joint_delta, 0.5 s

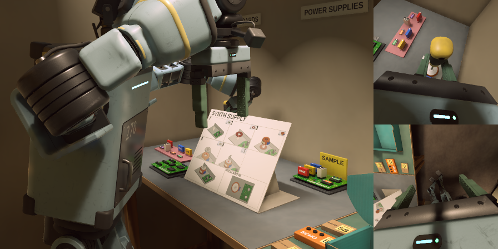R joints 125 67 -82 108 -70 115 -99, 368 -370 394, 0 0 -100, -57 -82 0, 110. L joints 120 69 -132 64 -109 104 -51, 324 731 193, -57 48 -67, 67 74 -3, 30. Torso joints 503. Base. Camera 409 -1052 518, -15 97 -20, 99 15 -5

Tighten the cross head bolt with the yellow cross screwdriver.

R500499500499500500500500 L554571491637400472446470 B500500500
